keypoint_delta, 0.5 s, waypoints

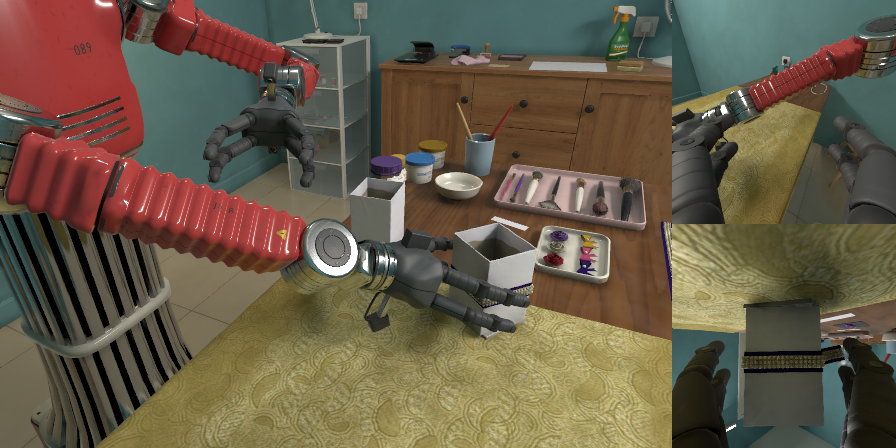R 171 369 511, 86 40 32, -35 1 94, 126, tips 18 -74 147, 18 74 147, -18 74 147, -18 -74 147. L -114 222 589, -6 24 -97, -100 -8 4, 110, tips 18 63 147, 18 -63 147, -18 -63 147, -18 63 147. Camera 437, -2 47 88, 100 4 0

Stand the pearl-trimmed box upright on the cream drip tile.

R437484477499500501499499501t500500500i500500500m500500500r500500500 L500500500495499500504500500t500500500i500500500m500500500r500500500
